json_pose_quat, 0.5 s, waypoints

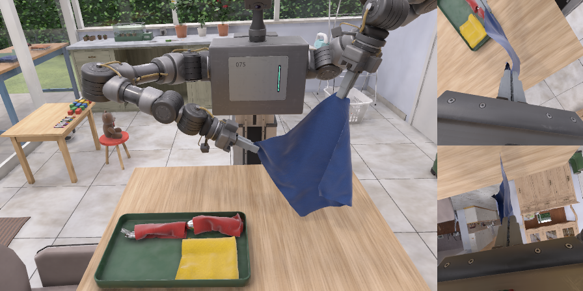R 436 -24 294, 0 88 -47, -100 0 0, 2. L 463 205 473, -6 -30 -95, -67 72 -18, 2. Base. Camera 1267 -65 756, -88 -7 -48, -6 100 -4
{"right": {"position": [0.436, -0.024, 0.294], "rotation": [0.366, -0.605, 0.606, 0.364], "gripper": 0.002}, "left": {"position": [0.463, 0.205, 0.473], "rotation": [0.082, 0.353, -0.923, 0.130], "gripper": 0.002}, "base": [0.000, 0.000, 0.000]}

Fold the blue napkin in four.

{"right": {"position": [0.462, -0.011, 0.321], "rotation": [0.318, -0.633, 0.632, 0.315], "gripper": 0.003}, "left": {"position": [0.482, 0.248, 0.455], "rotation": [0.110, 0.458, -0.870, 0.146], "gripper": 0.003}}
